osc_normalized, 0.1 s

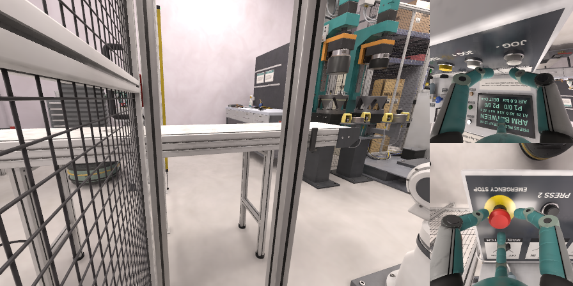R 482 -409 971, 0 0 -100, 48 87 0, 52, tips 0 -34 146, 30 17 146, -30 17 146. L 463 250 970, 73 -24 -64, -3 92 -38, 91, tips 0 25 146, 21 -12 147, -96 -56 128. Base. Camera 903 -2443 1014, 25 94 -24, 97 -26 1

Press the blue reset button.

[0.008, 0.123, 0.017, -0.006, -0.027, 0.062, 0.27, 0.000, 0.000, 0.000, 0.000, 0.000, 0.000, 0.000, 0.000, 0.000, 0.000, 0.000, 0.000, 0.000, 0.000, 0.000, -0.28, 0.000, 0.000, 0.000, 0.000, 0.000, 0.000, 0.000, 0.000, 0.000, 0.000, 0.000, 0.000]
